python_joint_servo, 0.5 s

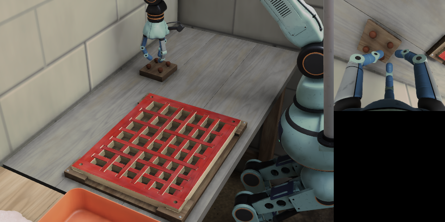R joints 5 26 85 0 59 -84, 527 -45 90, -1 -1 -100, 18 98 -1, 31, tips 0 -23 146, 20 11 147, -20 12 147. Torso joints 166. Base. Camera 24 1354 889, 26 -78 -58, -95 -31 0
arm.servo_j([0.081, 0.447, 1.479, 0.008, 1.030, -1.471])
arm.gripper.move(0.031)
arm.move_thumb(0.000, -0.023, 0.146)
arm.move_index(0.020, 0.011, 0.147)
arm.move_middle(-0.020, 0.012, 0.147)
torso.move(0.166)
base.move(0.000, 0.000, 0.000)

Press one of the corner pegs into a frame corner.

arm.servo_j([0.201, 0.549, 1.335, 0.038, 1.069, -1.603])
arm.move_thumb(0.000, -0.024, 0.147)
arm.move_index(0.020, 0.012, 0.147)
arm.move_middle(-0.021, 0.012, 0.147)
